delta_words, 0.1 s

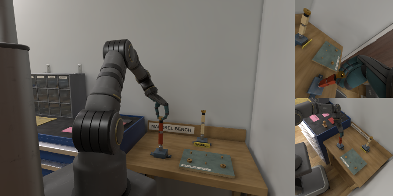R 67 238 833, 0 100 1, 77 1 -64, 16, tips 12 24 104, 21 51 105, 5 53 105. Base. Camera 1217, 0 17 99, 100 0 0

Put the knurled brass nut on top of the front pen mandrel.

R left 1 down 1 cw 22 close 15t501514496i499493498m499491496 B500500500
